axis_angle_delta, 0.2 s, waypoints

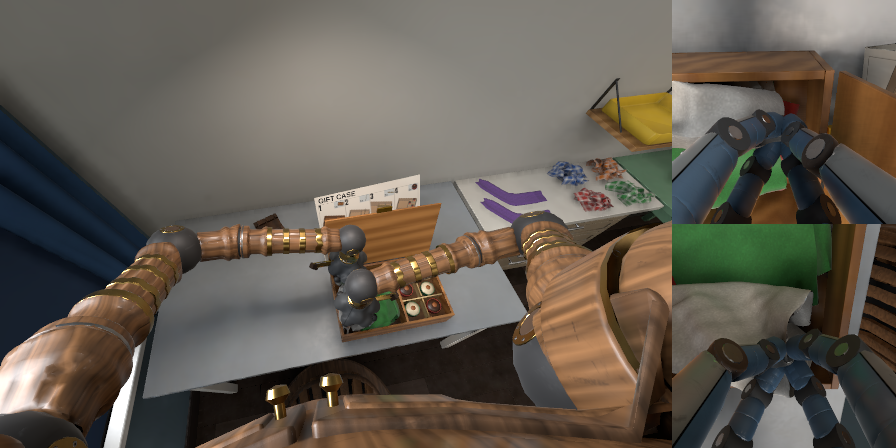R 331 -121 111, 3 0 -100, -70 72 -2, 4, tips 0 -11 180, 15 1 180, 0 13 181, -14 1 179. L 468 -123 111, 5 0 -100, 72 70 4, 3, tips 0 7 183, 11 -1 181, -1 -15 179, -9 -3 183. Base. Camera 107 -16 1006, 55 -11 -83, -19 -98 0

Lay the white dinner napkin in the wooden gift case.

right position: 0.0 -0.2 -0.1; rotation: -0.99 0.13 -0.08 0.1; gripper: 0.0; thumb: 0.0 1.9 -1.1; index: -2.6 -0.1 -1.6; middle: 0.0 -2.7 -1.7; ring: 2.3 -0.1 -1.4
left position: 0.0 -0.2 -0.1; rotation: -1.00 -0.02 -0.04 0.1; gripper: 0.0; thumb: 0.0 -2.3 -1.3; index: -2.8 0.0 -1.8; middle: 0.1 2.3 -1.4; ring: 3.1 0.3 -1.8
base: 0.0 0.0 0.0
